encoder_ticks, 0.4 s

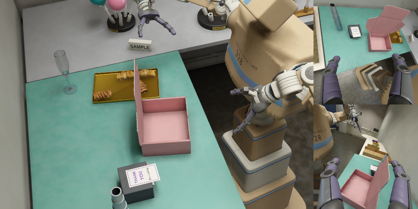R joints 48 72 -15 96 -69 60 131, 362 -292 444, 11 98 -15, 96 -7 25, 126, tips 0 -74 146, 0 74 147. L joints 124 68 -56 139 -84 34 -110, 308 238 452, 48 -47 -74, -42 -87 27, 126, tips 0 75 146, 0 -74 147. Torso joints 608. Base. Camera 905 1099 1628, -23 -64 -73, -91 41 -7
2590,2869,1880,3144,1267,2727,3543,126,0,-74,146,0,74,147,3464,2816,1413,3631,1097,2437,797,126,0,75,146,0,-74,147,608,0,0,2048

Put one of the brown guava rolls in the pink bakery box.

2581,2867,1895,3155,1272,2721,3555,126,0,-74,146,0,74,147,3466,2829,1417,3635,1098,2445,792,126,0,75,146,0,-74,147,608,33,-52,2065
